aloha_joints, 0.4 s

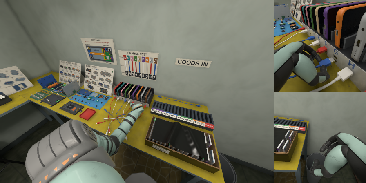R joints -6 63 6 128 88 -64 60, 382 -285 1014, 2 57 -82, 100 -3 0, 14, tips 14 21 91, 14 58 92, 6 37 62. L joints 15 14 15 78 -13 -72 134, 501 505 819, 62 15 -77, 21 -98 -2, 5, tips 15 -26 91, 15 -50 92, 6 -38 52. Torso joints 318. Base. Head 43 35. Camera 85 60 1461, 56 56 -61, 69 -73 -4
[0.268, 0.243, 0.261, 1.363, -0.234, -1.263, 2.331, 0.07, 0.015, -0.026, 0.091, 0.015, -0.050, 0.092, 0.006, -0.038, 0.052, -0.108, 1.092, 0.103, 2.239, 1.536, -1.112, 1.048, 0.17, 0.014, 0.021, 0.091, 0.014, 0.058, 0.092, 0.006, 0.037, 0.062, 0.318, 0.000, 0.000, 0.000, 0.758, 0.618]

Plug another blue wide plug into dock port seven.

[0.267, 0.243, 0.262, 1.367, -0.232, -1.264, 2.329, 0.00, 0.016, -0.035, 0.087, 0.017, -0.041, 0.087, 0.006, -0.038, 0.052, -0.107, 1.092, 0.102, 2.239, 1.536, -1.112, 1.048, 0.17, 0.014, 0.021, 0.091, 0.014, 0.058, 0.092, 0.006, 0.037, 0.062, 0.318, 0.000, 0.000, 0.000, 0.757, 0.618]
